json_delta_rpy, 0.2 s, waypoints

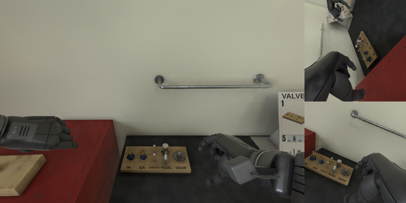R 422 -80 182, 20 37 -91, 96 11 26, 47, tips 14 4 124, 15 89 125, 7 44 74, -10 40 66, -22 39 60. L 402 308 211, 56 12 -82, -21 98 0, 33, tips 15 -13 124, 15 -80 126, 7 -44 74, -10 -40 66, -21 -39 60. Base. Head 9 20. Camera 164 15 500, 87 14 -48, 15 -99 -2

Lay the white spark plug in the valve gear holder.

{"right": {"position": {"x": -0.2, "y": 0.0, "z": 0.1}, "thumb": {"thumb_x": 0.2, "thumb_y": -0.3, "thumb_z": 0.0}, "index": {"index_x": 0.0, "index_y": 0.2, "index_z": 0.0}, "middle": {"middle_x": -0.2, "middle_y": -0.1, "middle_z": -0.3}, "ring": {"ring_x": -0.1, "ring_y": 0.6, "ring_z": -0.6}, "little": {"little_x": 0.3, "little_y": -0.1, "little_z": 0.1}}, "left": {"position": {"x": -8.5, "y": 5.6, "z": 5.0}, "rotation": {"roll": 0.0, "pitch": 0.2, "yaw": 0.0}, "grip": 0.41, "thumb": {"thumb_x": 0.1, "thumb_y": 4.1, "thumb_z": 0.0}, "index": {"index_x": 0.0, "index_y": -4.1, "index_z": 0.0}, "middle": {"middle_x": 0.0, "middle_y": 0.1, "middle_z": 0.0}, "ring": {"ring_x": 0.0, "ring_y": 0.0, "ring_z": 0.1}, "little": {"little_x": 0.5, "little_y": -0.1, "little_z": 0.1}}}
